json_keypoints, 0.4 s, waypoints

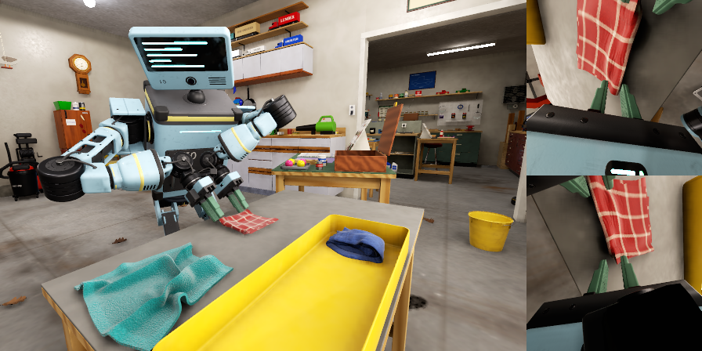R 425 -51 29, 50 37 -78, 76 23 60, 24. L 393 61 27, 54 30 -79, -75 -25 -61, 23. Base. Camera 1165 -348 302, -83 54 -18, 55 84 -2
{"right": {"points": [364.7, -94.6, 122.6, 408.4, -55.7, 15.6, 441.7, -45.5, 41.8]}, "left": {"points": [327.8, 25.0, 121.7, 376.5, 55.1, 14.1, 408.8, 66.0, 40.4]}, "base": [0.0, 0.0, 0.000]}

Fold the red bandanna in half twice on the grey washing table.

{"right": {"points": [387.8, -103.0, 169.7, 407.5, -77.8, 51.9, 443.1, -58.5, 70.4]}, "left": {"points": [336.1, 20.0, 164.3, 361.9, 42.8, 47.3, 399.8, 52.3, 65.5]}, "base": [0.0, 0.1, 0.000]}
